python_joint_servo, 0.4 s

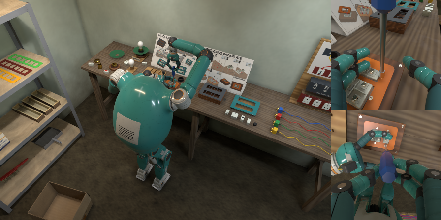R joints 130 36 -89 91 115 -83 153, 435 37 1044, 2 -1 -100, 29 -96 2, 12, tips 0 -14 145, 12 19 146, -12 12 146. L joints 27 38 -22 123 67 -45 64, 440 28 892, 40 -85 -34, -91 -42 -1, 50, tips 0 35 145, 12 -33 147, -12 -33 147. Torso joints 446. Base. Camera -872 -680 2171, 58 35 -73, 51 -86 0
right.servo_j([2.277, 0.634, -1.545, 1.594, 2.010, -1.447, 2.665])
right.gripper.move(0.012)
right.move_thumb(0.000, -0.014, 0.145)
right.move_index(0.012, 0.019, 0.146)
right.move_middle(-0.012, 0.012, 0.146)
left.servo_j([0.468, 0.668, -0.376, 2.155, 1.163, -0.782, 1.120])
left.gripper.move(0.050)
left.move_thumb(0.000, 0.035, 0.145)
left.move_index(0.012, -0.033, 0.147)
left.move_middle(-0.012, -0.033, 0.147)
torso.move(0.446)
base.move(0.000, 0.000, 0.000)

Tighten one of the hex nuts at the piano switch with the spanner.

right.servo_j([2.191, 0.635, -1.435, 1.600, 1.926, -1.523, 1.828])
right.gripper.move(0.001)
right.move_thumb(0.000, -0.002, 0.141)
right.move_index(0.012, 0.006, 0.142)
right.move_middle(-0.012, 0.006, 0.144)
left.servo_j([0.466, 0.666, -0.379, 2.149, 1.167, -0.779, 1.116])
left.gripper.move(0.051)
left.move_middle(-0.012, -0.032, 0.147)
torso.move(0.447)
